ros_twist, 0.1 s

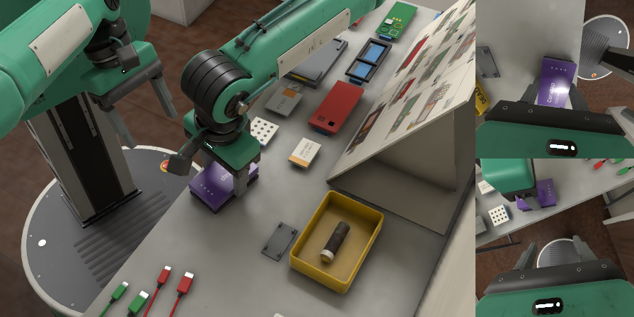R 308 38 74, 40 6 -92, 13 -99 0, 75. L 434 89 29, -8 2 -100, -99 -13 7, 59. Camera 861 -170 704, -51 34 -79, 61 79 -5

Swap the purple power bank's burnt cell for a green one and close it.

right_twist: {linear: {x: 0.000, y: 0.000, z: 0.000}, angular: {x: 0.00, y: 0.00, z: 0.00}}
right_gripper: {position: 0.075}
left_twist: {linear: {x: -0.009, y: -0.003, z: -0.013}, angular: {x: -0.14, y: -0.22, z: 0.00}}
left_gripper: {position: 0.045}
